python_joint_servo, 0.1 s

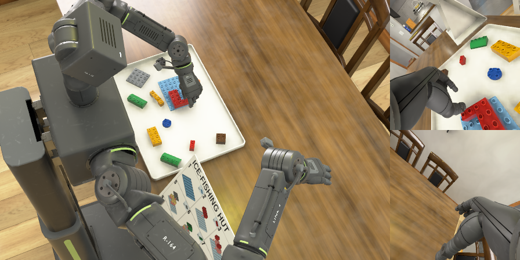R joints 123 74 -112 121 75 -69 50, 490 -296 1196, 0 0 -100, 100 0 0, 81, tips 13 -10 103, 18 89 104, 3 90 105, -11 90 102, -24 88 86. L joints 33 58 -69 94 97 -42 -70, 396 221 823, 1 -1 -100, -13 99 -1, 15, tips 13 -20 104, 13 -59 105, 6 -36 57, -8 -35 50, -18 -34 46. Torso joints 835. Base. Camera 21 -676 2377, 20 44 -88, 93 -36 3
right.servo_j([2.146, 1.292, -1.949, 2.117, 1.310, -1.204, 0.878])
right.gripper.move(0.081)
right.move_thumb(0.013, -0.010, 0.103)
right.move_index(0.018, 0.089, 0.104)
right.move_middle(0.003, 0.090, 0.105)
right.move_ring(-0.011, 0.090, 0.102)
right.move_little(-0.024, 0.088, 0.086)
left.servo_j([0.567, 1.013, -1.211, 1.635, 1.701, -0.725, -1.228])
left.gripper.move(0.015)
left.move_thumb(0.013, -0.020, 0.104)
left.move_index(0.013, -0.059, 0.105)
left.move_middle(0.006, -0.036, 0.057)
left.move_ring(-0.008, -0.035, 0.050)
left.move_little(-0.018, -0.034, 0.046)
torso.move(0.835)
base.move(0.000, 0.000, 0.000)

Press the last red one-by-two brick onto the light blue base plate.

left.servo_j([0.552, 1.026, -1.253, 1.781, 1.402, -0.570, -0.757])
left.move_middle(0.005, -0.036, 0.061)
left.move_ring(-0.008, -0.034, 0.054)
left.move_little(-0.018, -0.033, 0.048)
